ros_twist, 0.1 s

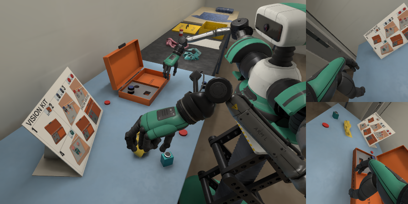R 326 -506 960, 0 0 -100, 74 68 -1, 55, tips 15 11 124, 24 82 126, 6 82 125, -10 40 66, -22 39 59. L 500 298 1177, 14 0 -99, -99 0 -14, 56, tips 15 -11 124, 24 -82 125, 6 -83 125, -10 -40 66, -21 -39 60. Base. Camera 530 645 1555, -7 -82 -57, -100 5 6

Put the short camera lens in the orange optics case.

right_twist: {linear: {x: -0.199, y: -0.037, z: -0.004}, angular: {x: 0.00, y: -0.01, z: 0.72}}
right_gripper: {position: 0.055}
right_thumb: {thumb_x: 0.000, thumb_y: 0.000, thumb_z: 0.000}
right_index: {index_x: 0.000, index_y: 0.000, index_z: 0.000}
right_middle: {middle_x: 0.000, middle_y: 0.000, middle_z: 0.000}
right_ring: {ring_x: 0.000, ring_y: 0.000, ring_z: 0.000}
right_little: {little_x: 0.000, little_y: 0.000, little_z: 0.000}
left_twist: {linear: {x: 0.000, y: 0.000, z: 0.000}, angular: {x: 0.00, y: 0.00, z: 0.00}}
left_gripper: {position: 0.056}
left_thumb: {thumb_x: 0.000, thumb_y: 0.000, thumb_z: 0.000}
left_index: {index_x: 0.000, index_y: 0.000, index_z: 0.000}
left_middle: {middle_x: 0.000, middle_y: 0.000, middle_z: 0.000}
left_ring: {ring_x: 0.000, ring_y: 0.000, ring_z: 0.000}
left_little: {little_x: 0.000, little_y: 0.000, little_z: 0.000}
cmd_vel: {linear: {x: 0.000, y: 0.000}, angular: {z: 0.00}}
